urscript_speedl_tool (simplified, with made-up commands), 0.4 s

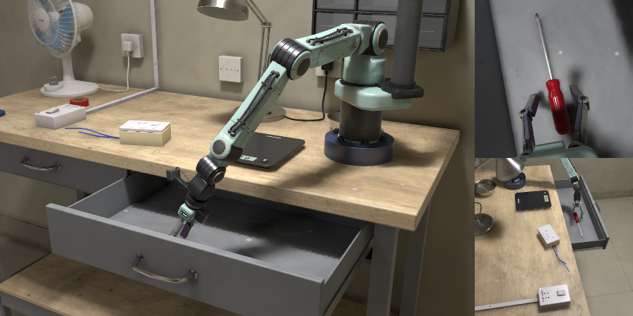R -135 580 1061, -40 89 21, 47 0 88, 52. Camera 617, 0 35 94, 100 0 0

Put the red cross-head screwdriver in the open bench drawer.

speedl(in_tool([0.094, -0.001, -0.187, 0.00, 0.00, 0.00]), a=5)
rq_move(110)
